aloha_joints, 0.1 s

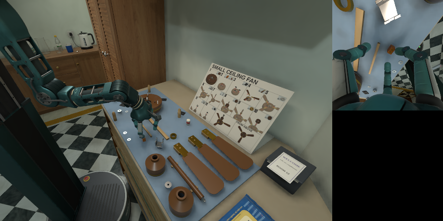R joints 6 3 96 19 -64 151, 459 -9 61, -1 1 -100, -94 -34 1, 57, tips 0 -52 153, 25 14 152, -25 14 152. Torso joints 839. Base. Camera 536 -562 566, 4 81 -58, 100 -7 -2
[0.112, 0.052, 1.681, 0.334, -1.120, 2.635, 0.38, 0.000, -0.052, 0.153, 0.025, 0.014, 0.152, -0.025, 0.014, 0.152, 0.839, 0.000, 0.000, 0.000]

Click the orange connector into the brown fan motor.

[0.110, 0.053, 1.673, 0.300, -1.094, 2.663, 0.39, 0.000, -0.053, 0.153, 0.025, 0.015, 0.152, -0.025, 0.015, 0.152, 0.839, 0.000, 0.000, 0.000]
